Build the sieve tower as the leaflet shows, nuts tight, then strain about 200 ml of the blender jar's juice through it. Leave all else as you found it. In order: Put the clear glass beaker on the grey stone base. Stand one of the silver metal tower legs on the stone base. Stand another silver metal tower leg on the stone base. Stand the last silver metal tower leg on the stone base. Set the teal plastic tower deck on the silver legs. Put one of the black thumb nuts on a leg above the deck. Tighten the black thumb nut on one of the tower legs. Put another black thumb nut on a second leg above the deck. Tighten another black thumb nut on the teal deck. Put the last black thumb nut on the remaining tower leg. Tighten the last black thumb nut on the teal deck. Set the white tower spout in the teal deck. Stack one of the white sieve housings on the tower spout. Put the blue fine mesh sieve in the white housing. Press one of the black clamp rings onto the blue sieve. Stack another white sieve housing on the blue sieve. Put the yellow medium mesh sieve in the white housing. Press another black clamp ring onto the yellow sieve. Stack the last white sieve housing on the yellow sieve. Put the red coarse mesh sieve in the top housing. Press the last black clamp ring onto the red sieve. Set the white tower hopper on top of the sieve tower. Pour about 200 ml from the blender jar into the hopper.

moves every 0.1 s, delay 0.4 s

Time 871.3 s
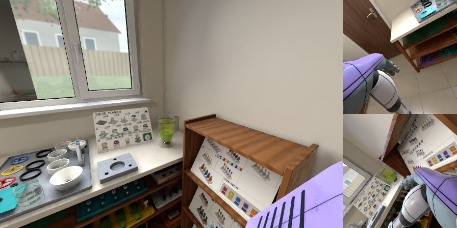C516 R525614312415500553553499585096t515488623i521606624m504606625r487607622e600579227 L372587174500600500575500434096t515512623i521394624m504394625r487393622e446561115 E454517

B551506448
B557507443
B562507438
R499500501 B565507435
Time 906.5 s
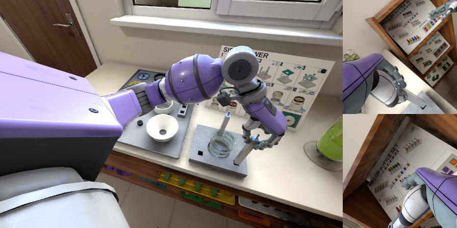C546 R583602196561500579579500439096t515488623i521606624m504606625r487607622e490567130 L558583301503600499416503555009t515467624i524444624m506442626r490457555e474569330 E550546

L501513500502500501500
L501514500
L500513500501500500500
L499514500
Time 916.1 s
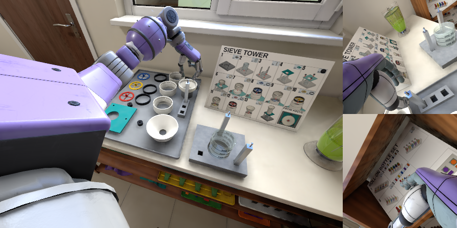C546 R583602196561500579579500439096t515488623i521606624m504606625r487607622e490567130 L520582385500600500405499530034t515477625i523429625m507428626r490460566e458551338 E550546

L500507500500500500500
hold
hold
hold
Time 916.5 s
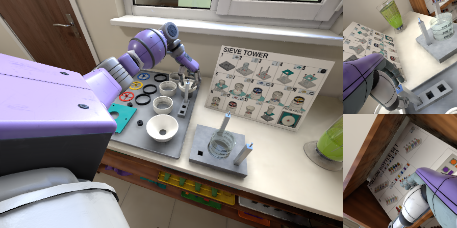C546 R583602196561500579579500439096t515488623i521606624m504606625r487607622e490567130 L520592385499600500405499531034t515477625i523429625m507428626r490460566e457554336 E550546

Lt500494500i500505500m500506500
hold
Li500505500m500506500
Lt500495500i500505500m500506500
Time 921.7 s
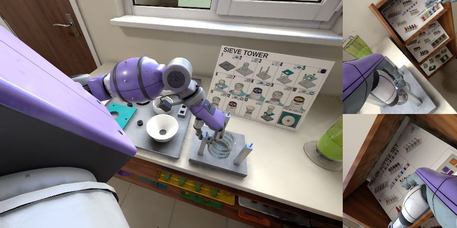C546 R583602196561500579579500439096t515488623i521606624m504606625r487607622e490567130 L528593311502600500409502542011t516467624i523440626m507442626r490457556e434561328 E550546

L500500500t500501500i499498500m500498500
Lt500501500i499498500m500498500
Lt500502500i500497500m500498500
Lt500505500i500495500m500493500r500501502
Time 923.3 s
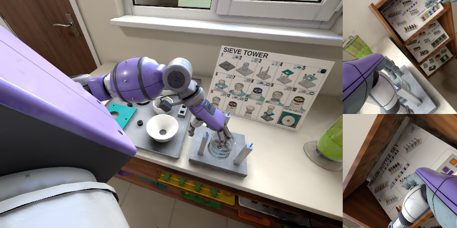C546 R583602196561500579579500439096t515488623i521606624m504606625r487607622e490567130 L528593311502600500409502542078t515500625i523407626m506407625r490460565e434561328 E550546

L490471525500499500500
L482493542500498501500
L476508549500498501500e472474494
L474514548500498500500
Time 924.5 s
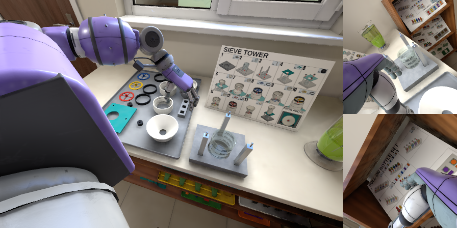C546 R583602196561500579579500439096t515488623i521606624m504606625r487607622e490567129 L506585345501600499408501538078t515500625i523407626m506407626r490460566e420529326 E550546

L449520515500498501500
L449520510500498501500
L448520506500498501500e489499490
L446521502e485504487
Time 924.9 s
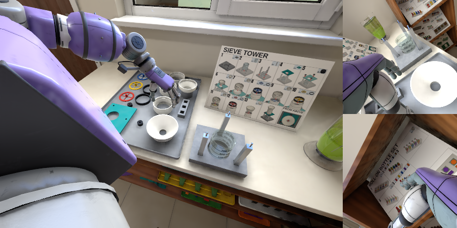C546 R583602196561500579579500439096t515488623i521606624m504606625r487607622e490567130 L490593356501600500406501535078t515500625i523407626m506407626r490460566e418517324 E550546

L447521497500499501500e484507487
L449520493500498501500e485506487
L452521492e487507488
L466520494e492509493
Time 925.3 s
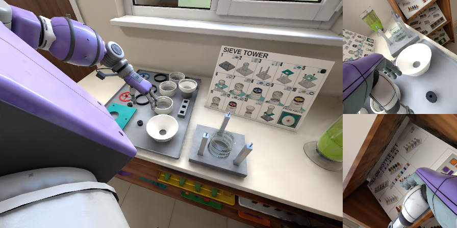C546 R583602196561500579579500439096t515488623i521606624m504606625r487607622e490567130 L467601360501600500405501532078t515500625i523407626m506407626r490460566e414514320 E550546

L480517496e496510498
L492510498e498506499
L498503499
hold
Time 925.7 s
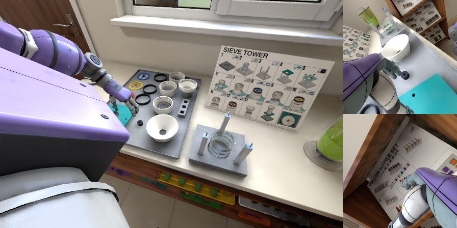C546 R583602196561500579579500439096t515488623i521606624m504606625r487607622e490567130 L446610358501600501405500530078t515500625i523407626m506407626r490460566e407517314 E550546

hold
L501509500
L501516500499499501500
L500516501
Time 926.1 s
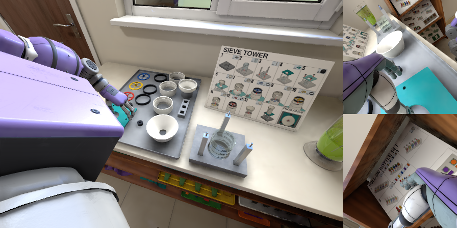C546 R583602196561500579579500439096t515488623i521606624m504606625r487607622e490567130 L443614357500600500405500530078t515500625i523407626m506407626r490460566e406520314 E550546

L499512501
hold
L500501500
L500500500
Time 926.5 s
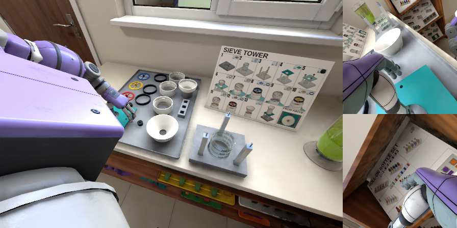C546 R583602196561500579579500439096t515488623i521606624m504606625r487607622e490567130 L443618357499600499404500529078t515500625i523407626m506407626r490460566e407521315 E550546

hold
Lt500498500i500502500m500503500
Lt500496500i500504500m500505500
Lt500496500
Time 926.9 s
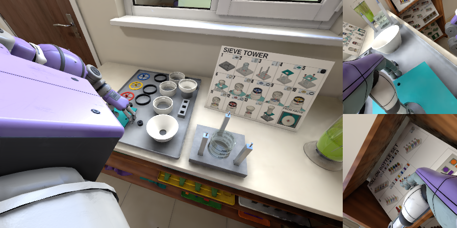C546 R583602196561500579579500439096t515488623i521606624m504606625r487607622e490567130 L443620357499600499404500529078t515500625i523407626m506407626r490460566e408523316 E550546

Lt500496500i500504500m500505500
Lt500496500i500504500m500505500
Lt499496500i500504500m500505500
Lt499496500i500504500m500505500
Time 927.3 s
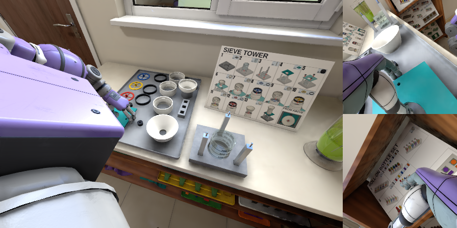C546 R583602196561500579579500439096t515488623i521606624m504606625r487607622e490567130 L443620357499600499404499529073t515497625i523409626m506410626r490460566e408523316 E550546

Lt500496500i500504500m500505500
Lt500496500i500504500m500505500
Lt500501500i500504500m500500499
Li500505500
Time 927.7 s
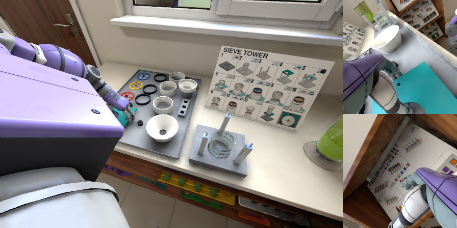C546 R583602196561500579579500439096t515488623i521606624m504606625r487607622e490567130 L443620357499600499404499529063t515493625i523414626m506416626r490460566e408523316 E550546

Li500501500
Lt501492500i500502500m500504500
Lt501485499i500504499m500507499r500500497
L500499500t501480498i500507499m500509499
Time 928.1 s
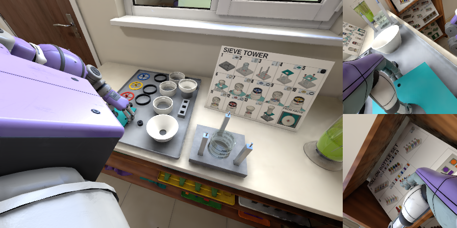C546 R583602196561500579579500439096t515488623i521606624m504606625r487607622e490567130 L443620357499600499404499529059t515492625i523419626m506418625r490460566e408523316 E550546

L500496500t501482498i499508499r500500497
L502490501t501482498i499510499m500510498r500500497
L513477504500496500500
L525467508500491500500r500500497
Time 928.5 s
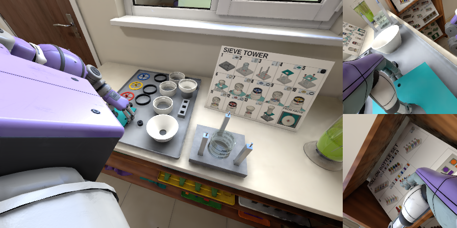C546 R583602196561500579579500439096t515488623i521606624m504606625r487607622e490567130 L443620357499600499404499529056t515490625i524419625m506419625r490460564e408523316 E550546

L537469513500487500500
L546477515500484500500t500482498r500499497
L551480515500481500500
L552480512500480499500
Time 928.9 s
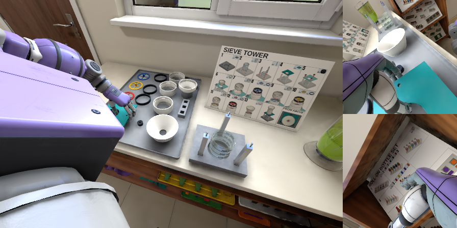C546 R583602196561500579579500439096t515488623i521606624m504606625r487607622e490567130 L447614358499600499403500525055t515490624i523420625m506420625r490460560e407521315 E550546

L552480508500480499500r500499499
L551480505500480500500
L552479502500480500500
L549480498500481500500
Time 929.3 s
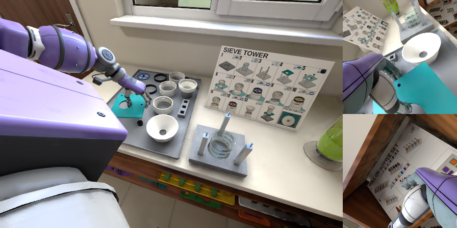C546 R583602196561500579579500439096t515488623i521606624m504606625r487607622e490567130 L467603365499600499400499500055t515490624i523420625m506420625r490459557e408518315 E550546

L547481494500481500500
L546481491500481499500
L547480487500480499500
L545480485501480499500
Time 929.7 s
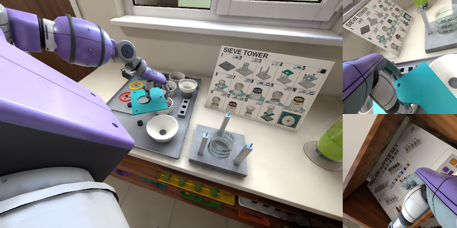C546 R583602196561500579579500439096t515488623i521606624m504606625r487607622e490567130 L489595366499600499404499472055t515490624i523420625m506420625r490458557e412516319 E550546

L544480484501479500500
L544479481500479500500
L544479475500479500500e562562517
L544481470501480500500e568535516
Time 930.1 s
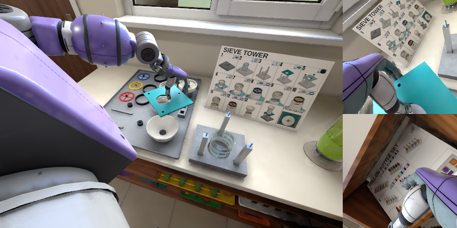C546 R583602196561500579579500439096t515488623i521606624m504606625r487607622e490567130 L508587361499600499415499447055t515490624i523420625m506420625r490458557e417522325 E550546

L542487466501481500500e571524511
L540493463500481501500e571516506
L537497462499482501500e565504504
L533497463500484500500e555488504
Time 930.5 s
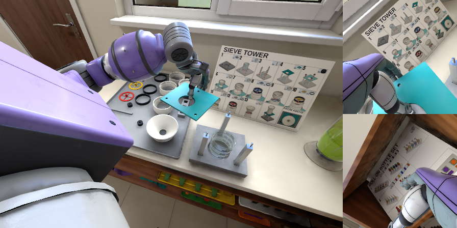C546 R583602196561500579579500439096t515488623i521606624m504606625r487607622e490567129 L527578352501600499436500423055t515490624i523420625m506420625r490458557e435553331 E550546

L525501470500487500500e540478505
L516509480500491500500e525483503
L508513489499494501500e513495500
L503507495e505499499
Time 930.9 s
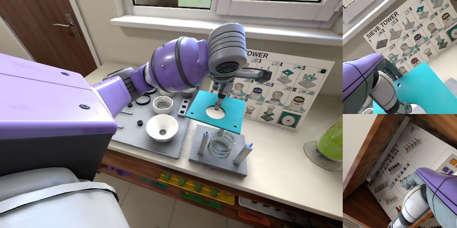C546 R583602196561500579579500439096t515488623i521606624m504606625r487607622e490567130 L543576336501600499459500409055t515490624i523420625m506420625r490458557e465560335 E550546

L501501499
hold
hold
L501507502e497497502
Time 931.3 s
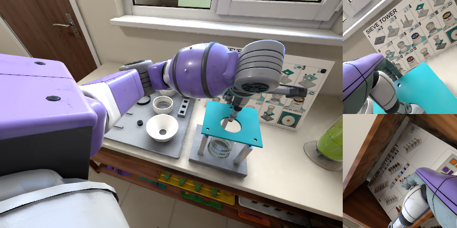C546 R583602196561500579579500439096t515488623i521606624m504606625r487607622e490567130 L550579328500600500470500404055t515490624i523420625m506420625r490458557e477554336 E550546

L502514504499501501500e495494503
L501514504e494495503
L500512501e496496502
L500511500e497498501
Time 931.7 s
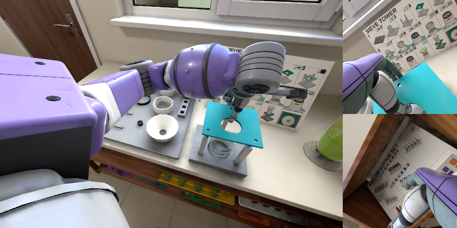C546 R583602196561500579579500439096t515488623i521606624m504606625r487607622e490567130 L550579328500600500470500404055t515490624i523420625m506420625r490458557e478554336 E550546

L500511500e498499500
Le498499500
L500503500
hold
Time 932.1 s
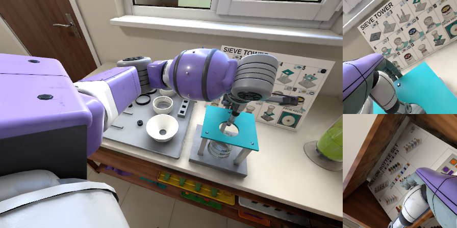C546 R583602196561500579579500439096t515488623i521606624m504606625r487607622e490567130 L550585329499600499470499405055t515490624i523420625m506420625r490458557e476552337 E550546

hold
Lt501486499i500507500m500508499r500499499
Lt500495500i500502500m500503500r500499500
Lt500501500i500499500m500499500r500501500
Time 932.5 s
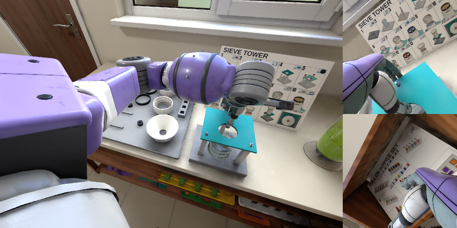C546 R583602196561500579579500439096t515488623i521606624m504606625r487607622e490567130 L551588329500600499470499405055t515490624i523420625m506420625r490458557e475552337 E550546

Lt500501500i500499500m500499500r500501501
Lt500501500i500498500m500498500
Lt500502500i500498500m500498500
Lt500505500i500494500m500493500r500500501
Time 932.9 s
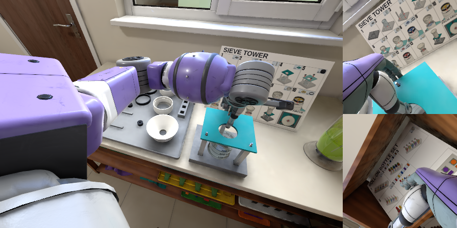C546 R583602196561500579579500439096t515488623i521606624m504606625r487607622e490567130 L551588329500600499470499405056t515491625i524419625m506420625r490457556e475552337 E550546

Lt500508500i500491500m500490500r500501505
Lt500505500i500492500m500492500r500502506
Lr500501506
L500496500r500501504
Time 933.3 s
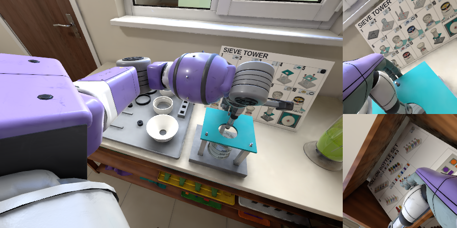C546 R583602196561500579579500439096t515488623i521606624m504606625r487607622e490567130 L551588329499600499470499405061t515493624i524417625m506417625r490458557e475552337 E550546

L500479500r500500503e505485503
L500464500e504469507
L500473500e503475505
L500489500
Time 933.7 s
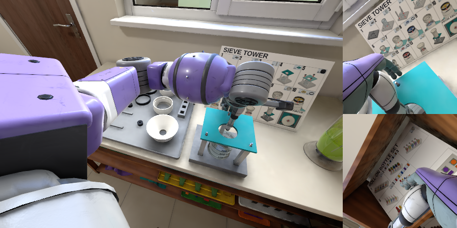C546 R583602196561500579579500439096t515488623i521606624m504606625r487607622e490567130 L550588329499600499470498405076t515499625i524408625m506408625r490460564e475552337 E550546

hold
hold
L496496509t500495500i500505500m500506500e492492502
L490492520500501500500t500489500i500511500m500511500e481484504
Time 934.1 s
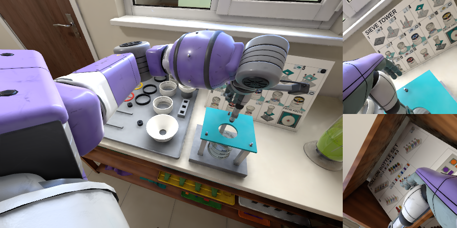C546 R583602196561500579579500439096t515488623i521606624m504606625r487607622e490567130 L550577329499600499470499405076t515499624i524408625m506408625r490460566e476543339 E550546

L482493534500502500500t500489500i500512500m500512500e468486504
L475497545500502500500t500489500i500512500m500512500e459492502
L471498549500502500500t500490500i500510500m500510500e454493500
L468499546500502500500t500491500i500505500m500505500e456497497
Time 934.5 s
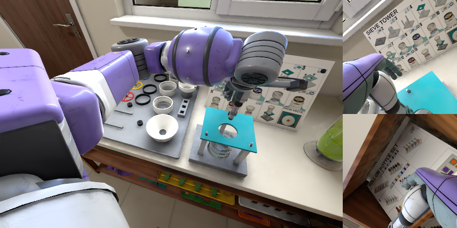C546 R583602196561500579579500439096t515488623i521606624m504606625r487607622e490567130 L549576332499600499469499405070t515496625i524411625m506411625r490460566e475542339 E550546

L464502542501502500500t500497500i500503500m500503500
L460508538501503500500t500501500m499500500
L457515532500503499500t501495499i500505499m500504499r500500499
L456522525500502499500t500498500i500501500m500501500r500500501
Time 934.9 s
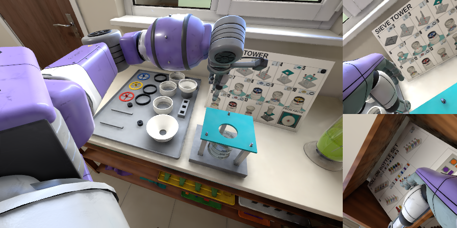C546 R583602196561500579579500439096t515488623i521606624m504606625r487607622e490567130 L539575350499600499467498406042t515483625i524426626m506426625r490460566e459537340 E550546

L453525516501502500500t500494499i500502500m500502500r500500499
L450526509501503500500t500501500i500498500m500499500r500500501
L451524502500503500500m500499500
L449524497500502500500
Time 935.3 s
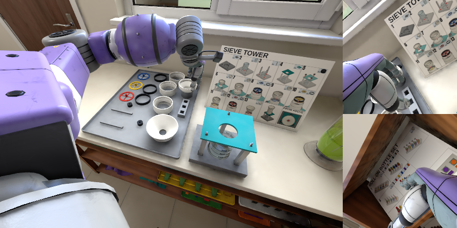C546 R583602196561500579579500439096t515488623i521606624m504606625r487607622e490567129 L521579366499600499463499407035t515479624i524429625m506428625r490460565e439536336 E550546

L449524490500502500500
L451522483500502500500
L453521478500502500500e472480469
L453521475500502500500e474482467
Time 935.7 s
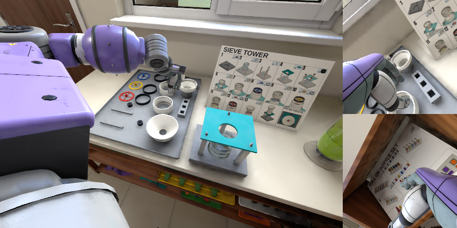C546 R583602196561500579579500439096t515488623i521606624m504606625r487607622e490567130 L500590369499600500459499409035t515478624i524428625m506428625r490460566e420532327 E550546

L456524474500502499500e478484469
L461528474499502500500e484490475
L473527481
L484525488
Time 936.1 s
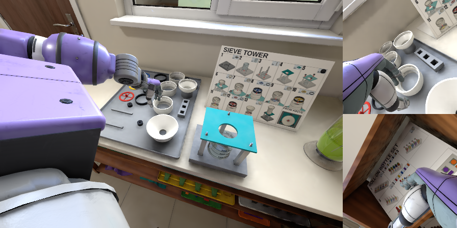C546 R583602196561500579579500439096t515488623i521606624m504606625r487607622e490567130 L479600361499600500456500410036t515478624i524428625m506428625r490460566e406523314 E550546

L494514496500500500500
L499505499
hold
L500500500
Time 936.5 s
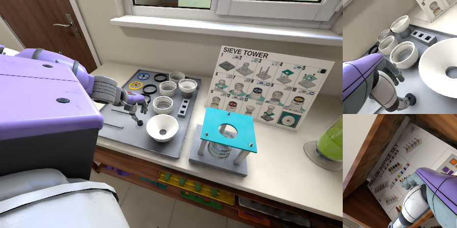C546 R583602196561500579579500439096t515488623i521606624m504606625r487607622e490567130 L465611352499600500454500411036t515478624i524428625m506428625r490460566e399519304 E550546

L500501500
L500509500
L500516500
L500517500
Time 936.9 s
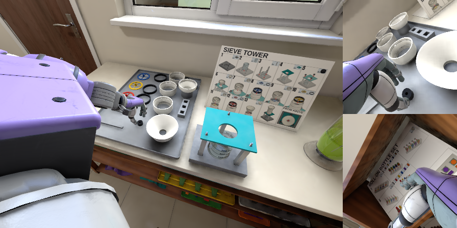C546 R583602196561500579579500439096t515488623i521606624m504606625r487607622e490567130 L464613351500600500454500411036t515478624i524428625m506428625r490460566e398520304 E550546

L500512500
L500507500
hold
hold
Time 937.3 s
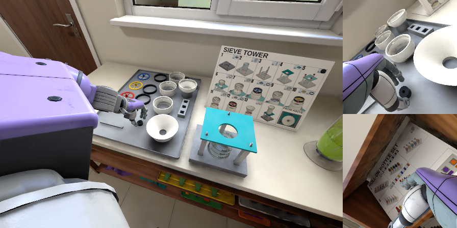C546 R583602196561500579579500439096t515488623i521606624m504606625r487607622e490567130 L464618351500600500454500411036t515478624i524428625m506428625r490460566e399522305 E550546

hold
Lt500496500i500504500m500504500
hold
Lt500496500i500504500m500504500
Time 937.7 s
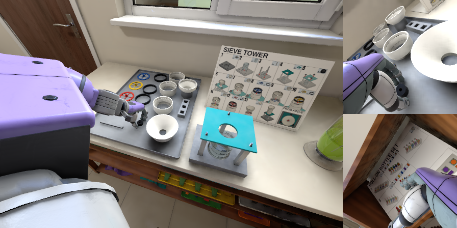C546 R583602196561500579579500439096t515488623i521606624m504606625r487607622e490567130 L464620351500600500454500411036t515478624i524428625m506428625r490460566e400524307 E550546

Lt500496500i500504500m500504500
Li500504500m500504500
Lt500497500i500504500m500504500
Lt500497500i500504500m500504500
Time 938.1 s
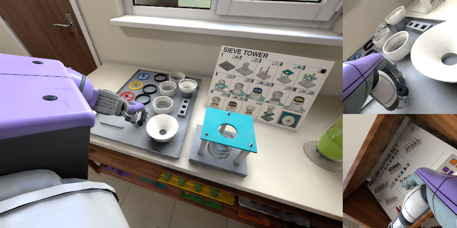C546 R583602196561500579579500439096t515488623i521606624m504606625r487607622e490567130 L464620351499600500454500411029t515475624i524431625m506431625r490460566e400524307 E550546

Lt499501500i500504500m500504500
Lt500499500i499500500m501500500
Lt500494498i499501499m500501499r500500499
Lt501488497i499502499m500502498r500500497
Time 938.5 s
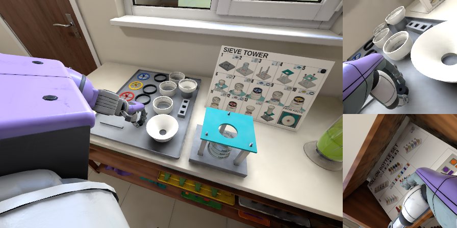C546 R583602196561500579579500439096t515488623i521606624m504606625r487607622e490567130 L464620351499600500454500411022t516472624i524435625m506435625r490460566e400524307 E550546

Lt501488497i500504499m499505498
L500498500i500505499r500500497
L500494500t500491498r500500497
L506484504500498500500
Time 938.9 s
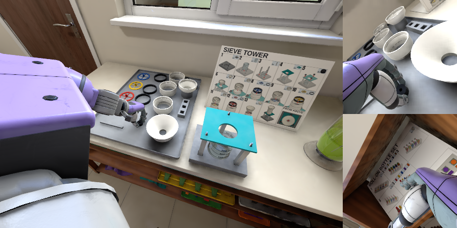C546 R583602196561500579579500439096t515488623i521606624m504606625r487607622e490567130 L464620351499600500454500411020t516471624i523436625m506436625r490460565e400524307 E550546

L519470512500495499500r500500497
L530462517500493500500
L537463519500492500500r500499497
L542469519500490500500
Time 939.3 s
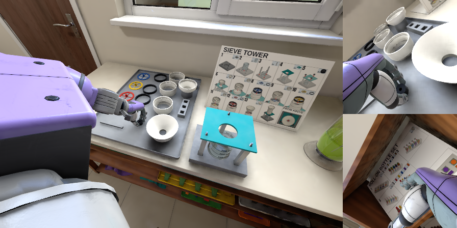C546 R583602196561500579579500439096t515488623i521606624m504606625r487607622e490567130 L464619351499600500454500411019t516470624i524436625m506436625r490460562e400523306 E550546

L547475518500488500500
L551479514500487500500r500499498
L553480510500487500500
L552480505500486500500
